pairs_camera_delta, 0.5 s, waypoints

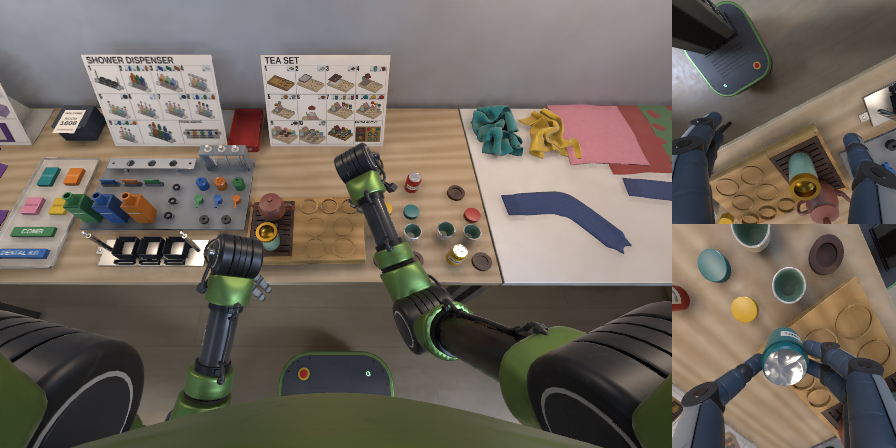R 82 -76 898, 0 47 88, -53 75 -40, 38, tips 0 -28 145, 12 28 146, -12 27 146. L -232 126 757, 0 47 88, -82 -50 26, 126, tips 0 75 145, 12 -74 146, -12 -74 146. Base. Head 0 62. Camera 1694, 0 -47 -88

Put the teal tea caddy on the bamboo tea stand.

R: position x=-36 y=-20 z=+26 rotation rx=+0.5 ry=-0.3 rz=-0.7 grip=-15 thumb thumb_x=+0 thumb_y=+23 thumb_z=-8 index index_x=+0 index_y=-20 index_z=-7 middle middle_x=+0 middle_y=-19 middle_z=-6 | L: position x=+0 y=+0 z=+0 rotation rx=-0.1 ry=+0.0 rz=+0.0 thumb thumb_x=+0 thumb_y=+1 thumb_z=+0 index index_x=+0 index_y=+0 index_z=+0 middle middle_x=+0 middle_y=+0 middle_z=+0 | base forward=+0 left=+0 turn_left=+0.0 | head pan=-0.1 tilt=-0.1
